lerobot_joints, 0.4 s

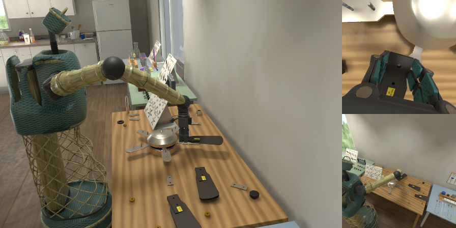R joints 118 41 31 89 -63 -54 -135, 811 -396 877, 0 -1 -100, 31 95 -1, 53. Torso joints 663. Base. Camera 533 -1983 1708, 12 92 -39, 99 -14 -4
{"j1.pos": 118.5, "j2.pos": 40.9, "j3.pos": 30.7, "j4.pos": 88.7, "j5.pos": -63.0, "j6.pos": -54.2, "j7.pos": -134.5, "grip.pos": 48, "t1.pos": 663.4, "forward.pos": 0.0, "left.pos": 0.0, "turn_left.pos": 0.0}

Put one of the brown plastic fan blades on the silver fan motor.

{"j1.pos": 117.0, "j2.pos": 37.8, "j3.pos": 32.4, "j4.pos": 88.7, "j5.pos": -63.0, "j6.pos": -53.0, "j7.pos": -131.7, "grip.pos": 38, "t1.pos": 662.3, "forward.pos": 0.2, "left.pos": 0.0, "turn_left.pos": 0.0}
